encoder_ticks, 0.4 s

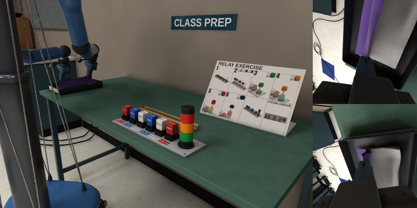R joints -8 22 67 19 -69 45, 625 -67 88, 29 35 -89, -58 -68 -46, 3. L joints -35 6 89 -27 -92 -7, 468 66 87, 30 35 -89, -58 -68 -46, 2. Torso joints 831. Base. Camera -1052 -746 436, 94 9 -31, 10 -99 1
1952,2293,2812,2263,1265,2562,3,1648,2115,3056,1741,1007,1972,2,831,0,0,2048

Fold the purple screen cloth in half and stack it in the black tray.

1983,2250,2823,2295,1302,2511,4,1595,2118,3000,1719,1029,2044,2,831,0,0,2048
